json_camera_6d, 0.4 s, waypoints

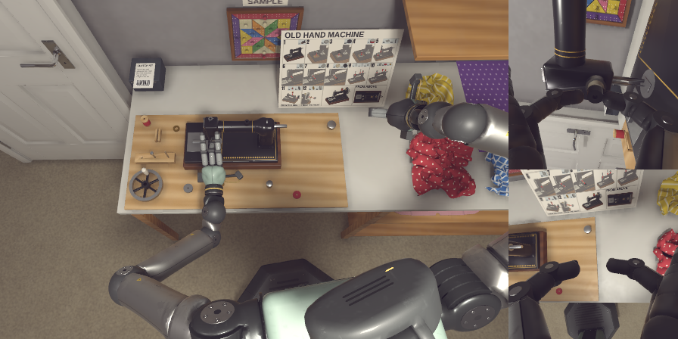R 361 -158 929, -8 -24 97, 100 0 8, 28, tips 0 -24 129, 23 99 133, 0 22 131, -23 101 131. L -136 -86 1151, -3 -96 29, 3 29 96, 20, tips 0 20 129, 23 -94 136, 0 -18 131, -23 -97 134. Base. Camera 1199, -1 -34 -94
{"right": {"position": [0.361, -0.158, 0.929], "rotation": [0.021, -0.970, -0.243, 0.997, 0.000, 0.083], "gripper": 0.028, "thumb": [0.000, -0.024, 0.129], "index": [0.023, 0.099, 0.133], "middle": [0.000, 0.022, 0.131], "ring": [-0.023, 0.101, 0.131]}, "left": {"position": [-0.136, -0.086, 1.151], "rotation": [0.999, -0.041, -0.020, 0.031, 0.285, 0.958], "gripper": 0.020, "thumb": [0.000, 0.020, 0.129], "index": [0.023, -0.094, 0.136], "middle": [0.000, -0.018, 0.131], "ring": [-0.023, -0.097, 0.134]}, "base": [0.000, 0.000, 0.000]}

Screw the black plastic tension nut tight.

{"right": {"position": [0.361, -0.159, 0.929], "rotation": [0.021, -0.970, -0.243, 0.996, 0.001, 0.084], "gripper": 0.028, "thumb": [0.000, -0.024, 0.129], "index": [0.023, 0.103, 0.129], "middle": [0.000, 0.021, 0.131], "ring": [-0.023, 0.103, 0.129]}, "left": {"position": [-0.137, -0.087, 1.151], "rotation": [0.999, -0.032, 0.003, 0.006, 0.287, 0.958], "gripper": 0.012, "thumb": [0.000, 0.015, 0.129], "index": [0.023, -0.102, 0.129], "middle": [0.000, -0.013, 0.131], "ring": [-0.023, -0.102, 0.129]}, "base": [0.000, 0.000, 0.000]}
